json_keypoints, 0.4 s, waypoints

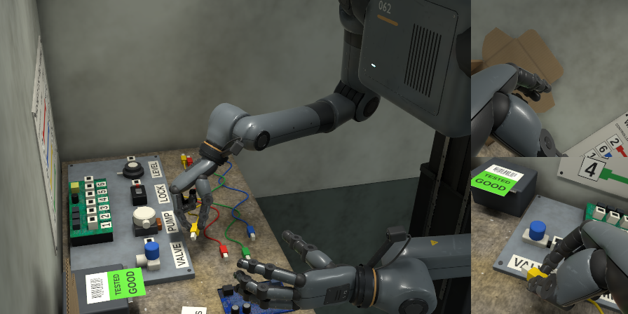R 455 -176 71, 0 38 -93, 97 -22 -9, 0, tips 30 35 123, 25 59 124, 6 44 67, -13 40 59. L 446 138 218, 47 -88 8, -88 -47 -4, 96, tips 17 13 122, 29 -106 123, 6 -107 125, -18 -107 121. Base. Camera 788 773 788, -36 -80 -49, -92 40 2
{"right": {"points": [454.5, -221.6, 182.1, 445.3, -173.8, 72.0, 464.7, -178.3, 70.2], "thumb": [30.2, 35.1, 123.2], "index": [24.6, 58.9, 124.2], "middle": [5.6, 43.7, 67.1], "ring": [-13.3, 40.3, 59.0]}, "left": {"points": [389.8, 243.6, 208.8, 394.6, 110.6, 215.8, 496.8, 165.1, 220.7], "thumb": [16.8, 12.6, 122.0], "index": [29.1, -106.0, 123.5], "middle": [5.6, -106.9, 124.6], "ring": [-18.0, -107.0, 121.0]}, "base": [0.0, 0.0, 0.000]}

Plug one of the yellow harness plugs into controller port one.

{"right": {"points": [520.9, -200.0, 240.1, 498.4, -201.0, 121.8, 518.6, -203.1, 119.7], "thumb": [31.1, 62.3, 110.6], "index": [22.7, 32.3, 110.5], "middle": [5.6, 43.7, 67.7], "ring": [-13.2, 40.3, 58.9]}, "left": {"points": [389.9, 243.5, 208.9, 394.7, 110.4, 215.8, 497.0, 165.0, 220.7]}}
